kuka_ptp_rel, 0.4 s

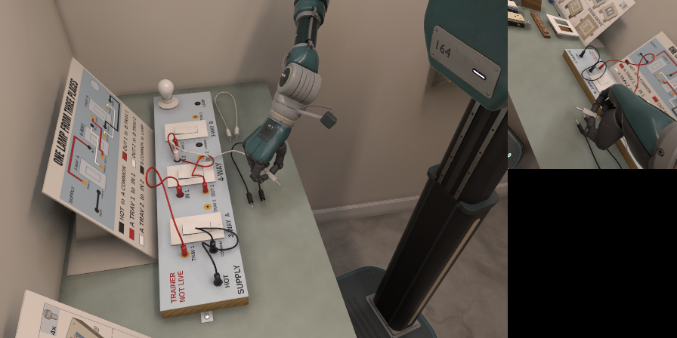R joints -4 67 -46 129 8 -45 56, 326 -177 93, -2 3 -100, 95 32 -1, 1, tips 18 34 106, 19 56 108, 7 45 64, -10 42 57, -22 42 52. Torso joints 899. Base. Camera 609 394 787, -28 -63 -72, -92 39 1

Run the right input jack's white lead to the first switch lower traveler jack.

PTP_REL {A1 15.94, A2 -13.56, A3 -6.22, A4 -3.60, A5 -9.65, A6 -27.09, A7 -19.58}
GRIP(0.0)
SET_thumb({thumb_x 0.1, thumb_y 3.6, thumb_z -1.6})
SET_index({index_x 0.2, index_y -3.0, index_z -2.0})
SET_middle({middle_x 0.0, middle_y 0.0, middle_z -0.9})
SET_ring({ring_x 0.2, ring_y 0.8, ring_z -0.9})
